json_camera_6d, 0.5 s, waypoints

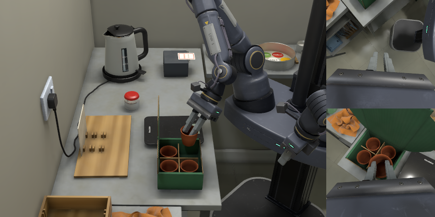R 88 76 1455, -50 85 17, -60 -48 65, 23. L 345 141 1233, -22 64 73, 70 -42 58, 16. Base. Camera 1046, 1 -81 -58
{"right": {"position": [0.088, 0.076, 1.455], "rotation": [-0.629, -0.223, -0.745, -0.596, -0.477, 0.646], "gripper": 0.023}, "left": {"position": [0.345, 0.141, 1.233], "rotation": [-0.679, -0.643, 0.356, 0.699, -0.417, 0.581], "gripper": 0.016}, "base": [0.000, 0.000, 0.000]}

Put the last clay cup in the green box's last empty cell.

{"right": {"position": [0.088, 0.095, 1.454], "rotation": [-0.622, -0.219, -0.752, -0.610, -0.467, 0.641], "gripper": 0.024}, "left": {"position": [0.346, 0.141, 1.233], "rotation": [-0.678, -0.643, 0.356, 0.700, -0.417, 0.580], "gripper": 0.016}, "base": [0.000, 0.000, 0.000]}
